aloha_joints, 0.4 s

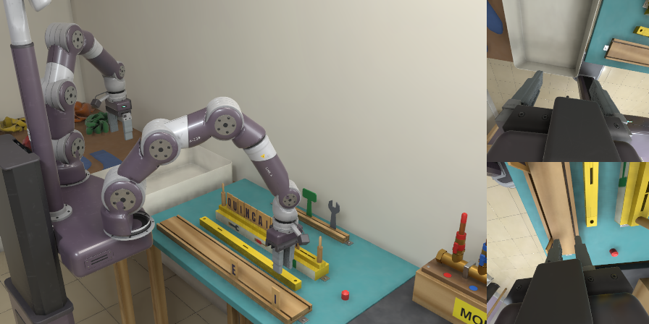R joints 33 40 20 92 -3 31 -120, 397 -412 952, -5 1 -100, 100 0 -5, 28. L joints 30 5 11 116 0 48 -30, 333 347 1150, 0 0 -100, 0 -100 0, 94. Torso joints 804. Base. Camera -475 -1314 1860, 58 70 -42, 76 -64 -2
[0.530, 0.085, 0.195, 2.023, 0.003, 0.841, -0.532, 1.00, 0.573, 0.692, 0.357, 1.604, -0.047, 0.537, -2.098, 0.29, 0.804, 0.000, 0.000, 0.000]

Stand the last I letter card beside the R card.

[0.529, 0.086, 0.195, 2.021, 0.002, 0.841, -0.530, 1.00, 0.697, 0.669, 0.390, 1.654, -0.110, 0.490, -2.165, 0.29, 0.804, 0.000, 0.000, 0.000]
